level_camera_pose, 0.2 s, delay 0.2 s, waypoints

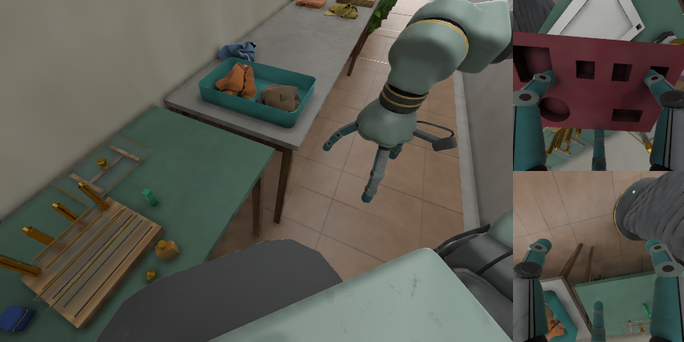R 224 359 302, 0 100 0, -94 0 -34, 142, tips 0 -82 147, 71 41 147, -71 41 147. L -556 372 -104, 0 100 0, -66 0 -75, 126, tips 0 76 147, 63 -35 147, -57 -31 148. Base. Camera 634, 0 79 62, 100 0 0
R556590326500600500406500466142t500500500i500500500m500500500 L361593224500600500434500425126t500500500i500500500m500500500 B500500500

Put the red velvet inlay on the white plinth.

L365605213500600500465500406112t501477504i475521501m518513500 B500500499
